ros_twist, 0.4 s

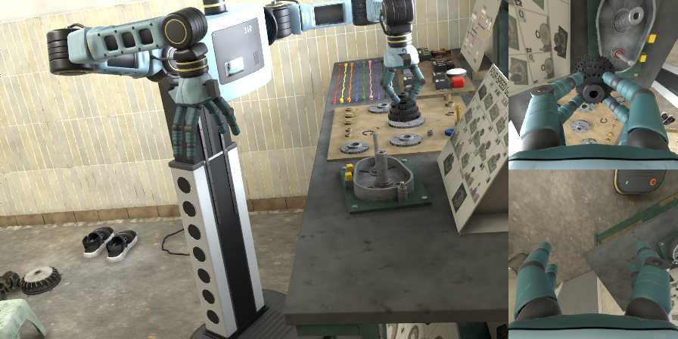R 388 -438 315, 0 0 -100, 0 100 0, 112, tips 19 -66 131, 19 66 131, -19 66 131, -19 -66 131. L 515 162 224, 0 0 -100, -81 -59 0, 22, tips 20 20 130, 19 -19 130, -19 -21 131, -19 22 130. Base. Camera 1187 -1190 677, -63 68 -37, 77 62 -16

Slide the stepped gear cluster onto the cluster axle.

right_twist: {linear: {x: -0.003, y: -0.007, z: -0.003}, angular: {x: 0.01, y: 0.00, z: 0.00}}
right_gripper: {position: 0.112}
right_thumb: {thumb_x: 0.000, thumb_y: 0.000, thumb_z: 0.000}
right_index: {index_x: 0.000, index_y: 0.000, index_z: 0.000}
right_middle: {middle_x: 0.000, middle_y: 0.000, middle_z: 0.000}
right_ring: {ring_x: 0.000, ring_y: 0.000, ring_z: 0.000}
left_twist: {linear: {x: 0.000, y: -0.006, z: 0.000}, angular: {x: 0.01, y: 0.00, z: 0.00}}
left_gripper: {position: 0.007}
left_thumb: {thumb_x: 0.000, thumb_y: 0.000, thumb_z: 0.000}
left_index: {index_x: 0.003, index_y: 0.000, index_z: 0.000}
left_middle: {middle_x: 0.003, middle_y: 0.000, middle_z: 0.000}
left_ring: {ring_x: 0.003, ring_y: 0.000, ring_z: -0.001}
cmd_vel: {linear: {x: -0.134, y: -0.151}, angular: {z: -0.017}}
